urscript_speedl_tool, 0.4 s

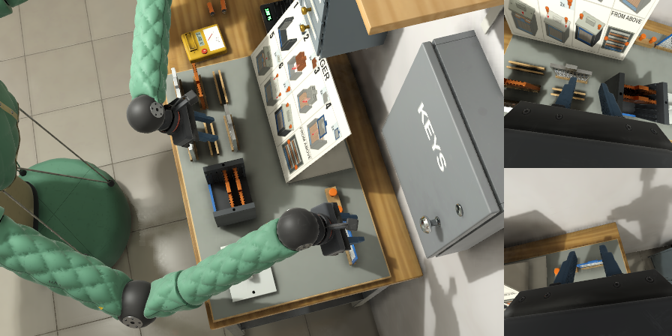R 199 1292 308, 68 72 17, 24 0 -97, 43. L -150 1326 583, 64 75 14, 22 -1 -97, 42. Camera 1499, -3 94 34, 100 3 0

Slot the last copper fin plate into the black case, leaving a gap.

speedl(in_tool([0.001, -0.003, 0.000, 0.00, 0.00, 0.00]), a=5) # right
rq_move(156) # right
speedl(in_tool([-0.020, -0.226, 0.008, 0.02, -0.02, -0.01]), a=5) # left
rq_move(157) # left
